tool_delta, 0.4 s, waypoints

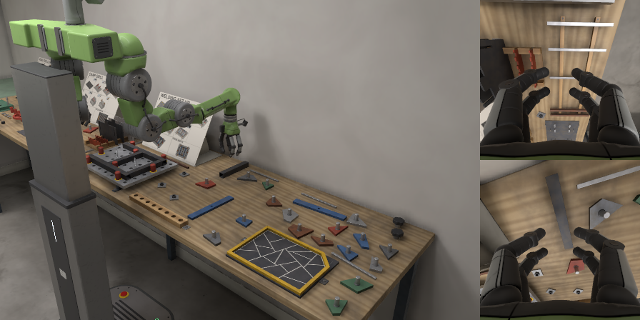R -43 766 1793, -1 100 -1, 56 0 -83, 44, tips 19 -30 146, 18 30 147, -18 30 147, -18 -30 146. L -808 718 2025, 0 100 0, -68 0 -74, 34, tips 19 25 146, 18 -25 147, -18 -25 147, -18 25 147. Base. Camera 873, 0 41 91, 100 0 0

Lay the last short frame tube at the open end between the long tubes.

R520508522500501476501t500501500i500500500m500499500r500500500 L500500500500500500501t500501500i500499500m500500500r500500500 B500500500
